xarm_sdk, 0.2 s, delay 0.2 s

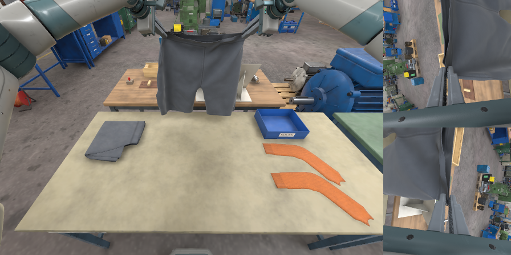R 906 -240 541, 76 24 -60, 62 0 78, 8. L 910 123 541, 76 -26 -60, -62 1 -79, 4. Base. Head 0 45. Camera 140 -1 716, 71 0 -71, 0 -100 0
right.set_servo_cartesian([906.3, -240.5, 540.7, 127.4, -8.9, 101.1])
right.set_gripper_position(54)
left.set_servo_cartesian([909.9, 123.4, 541.1, -127.1, -9.1, -102.4])
left.set_gripper_position(29)
base.move(0.0, 0.0, 0.0)
head.move(-0.1, 44.6)

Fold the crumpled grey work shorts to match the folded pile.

right.set_servo_cartesian([899.1, -240.1, 527.4, 127.4, -8.9, 101.0])
right.set_gripper_position(48)
left.set_servo_cartesian([902.7, 123.8, 527.9, -127.2, -9.1, -101.9])
left.set_gripper_position(44)
base.move(0.0, -0.1, 0.0)
